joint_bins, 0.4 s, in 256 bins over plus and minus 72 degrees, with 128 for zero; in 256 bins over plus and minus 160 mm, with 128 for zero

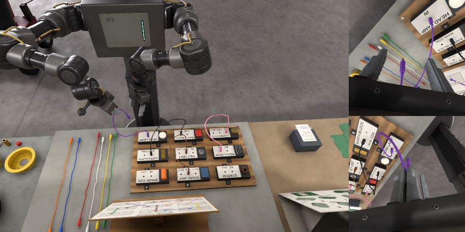R joints 103 19 -104 103 -62 26 43, 451 -57 305, -27 26 -93, -70 -71 0, 2. L joints 98 8 -108 130 -64 -22 154, 382 23 232, 18 -25 -95, 81 58 0, 70. Torso joints 905. Base. Camera 1060 174 1032, -61 3 -79, 5 100 0

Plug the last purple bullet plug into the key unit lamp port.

128 127 128 128 128 128 128 1 128 129 128 128 128 128 128 161 128 128 128 128
